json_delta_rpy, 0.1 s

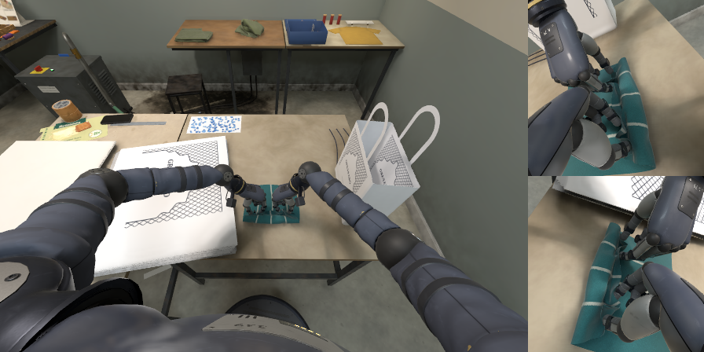R 501 5 27, -14 -23 -96, 4 97 -24, 12, tips 15 28 124, 16 67 127, 6 44 69, -10 41 61, -21 39 55. L 478 116 28, -17 -3 -98, -37 93 4, 13, tips 15 -25 124, 16 -65 125, 6 -42 70, -10 -41 61, -21 -40 56. Base. Camera 123 15 742, 59 12 -80, 19 -98 0

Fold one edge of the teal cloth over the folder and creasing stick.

{"right": {"position": {"x": -0.8, "y": -2.4, "z": 1.9}, "rotation": {"roll": 0.1, "pitch": -0.5, "yaw": 0.0}, "grip": 0.29, "thumb": {"thumb_x": 0.0, "thumb_y": 1.4, "thumb_z": 0.4}, "index": {"index_x": 0.4, "index_y": -1.6, "index_z": 0.8}, "little": {"little_x": -0.4, "little_y": 0.3, "little_z": 1.4}}, "left": {"position": {"x": -0.9, "y": 2.1, "z": 1.9}, "rotation": {"roll": 0.1, "pitch": -0.5, "yaw": 0.0}, "grip": 0.28, "index": {"index_x": 0.4, "index_y": 1.9, "index_z": 0.1}, "middle": {"middle_x": 0.0, "middle_y": 1.1, "middle_z": 1.9}}}
